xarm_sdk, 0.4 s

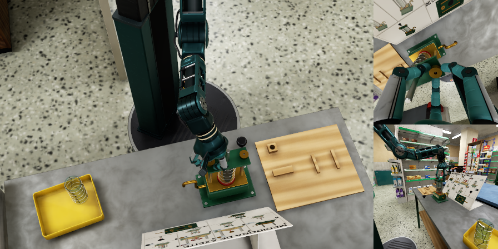R 331 -439 224, -1 0 -100, -94 33 1, 26, tips 0 -22 152, 19 11 152, -18 10 152. Base. Camera 599 -1050 1668, -23 42 -88, 90 42 -4
arm.set_servo_cartesian([330.8, -439.5, 224.5, 179.4, -0.2, -109.5])
arm.set_gripper_position(149)
arm.move_thumb(0.0, -21.5, 151.8)
arm.move_index(18.5, 10.7, 151.6)
arm.move_middle(-18.1, 10.5, 151.6)
base.move(0.0, 0.0, 0.0)

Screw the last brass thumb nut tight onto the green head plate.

arm.set_servo_cartesian([331.5, -439.8, 225.0, 179.9, -0.3, -71.3])
arm.set_gripper_position(129)
arm.move_thumb(0.0, -18.7, 150.9)
arm.move_index(15.6, 8.8, 150.5)
arm.move_middle(-15.1, 8.4, 150.5)
